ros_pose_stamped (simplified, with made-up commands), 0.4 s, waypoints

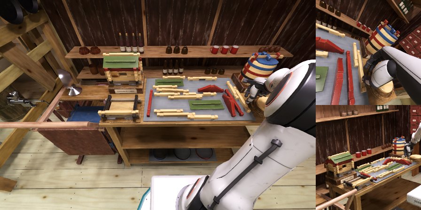R 575 -395 77, 10 -5 -99, 86 -50 11, 26, tips 21 43 176, 34 90 178, 9 90 178, -14 57 94, -30 55 85. Base. Camera 20 154 634, 67 0 -74, -1 -100 0
pose: {position: {x: 0.5752, y: -0.3949, z: 0.0765}, orientation: {x: 0.866, y: 0.496, z: 0.031, w: 0.047}}
gripper: {position: 0.0256}
thumb: {thumb_x: 0.0210, thumb_y: 0.0430, thumb_z: 0.1764}
index: {index_x: 0.0335, index_y: 0.0902, index_z: 0.1782}
middle: {middle_x: 0.0087, middle_y: 0.0897, middle_z: 0.1776}
ring: {ring_x: -0.0139, ring_y: 0.0572, ring_z: 0.0938}
little: {little_x: -0.0302, little_y: 0.0553, little_z: 0.0847}
base: {forward: 0.0000, left: 0.0000, turn_left: 0.000}

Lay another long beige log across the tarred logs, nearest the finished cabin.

pose: {position: {x: 0.5884, y: -0.3947, z: 0.0770}, orientation: {x: 0.957, y: 0.290, z: 0.008, w: 0.030}}
gripper: {position: 0.0265}
thumb: {thumb_x: 0.0208, thumb_y: 0.0430, thumb_z: 0.1764}
middle: {middle_x: 0.0087, middle_y: 0.0901, middle_z: 0.1777}
ring: {ring_x: -0.0140, ring_y: 0.0572, ring_z: 0.0940}
little: {little_x: -0.0298, little_y: 0.0553, little_z: 0.0846}
base: {forward: -0.0001, left: 0.0002, turn_left: 0.000}
